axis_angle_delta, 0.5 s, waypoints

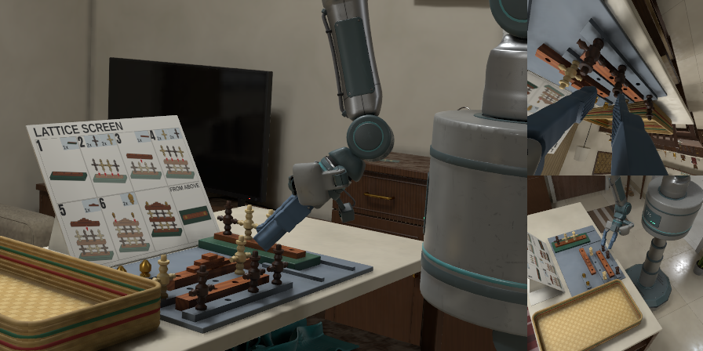R 468 -9 975, 59 33 -74, -49 87 0, 30. Base. Camera -258 1245 1329, 50 -85 -17, -86 -51 5

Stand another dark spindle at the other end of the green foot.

position: -0.7 1.0 -0.2; rotation: 0.01 0.02 1.00 3.5
base: 0.0 0.0 0.0
